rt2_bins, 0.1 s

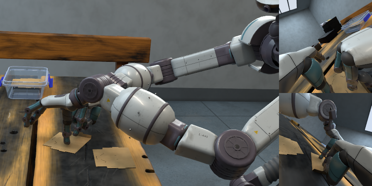R 901 42 807, 42 39 -82, 60 56 58, 0, tips 30 54 100, 26 59 153, 9 55 93. L 993 67 822, 24 -14 -96, -84 47 -27, 119, tips 21 14 152, 30 -130 154, 6 -130 154. Camera 1005 1366 1373, -22 -93 -30, -97 21 8

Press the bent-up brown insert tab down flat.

0 128 128 125 128 128 128 255 128 128 128 128 128 128 128 128 128 128 128 125 128 128 128 0 128 128 128 128 128 128 128 128 128
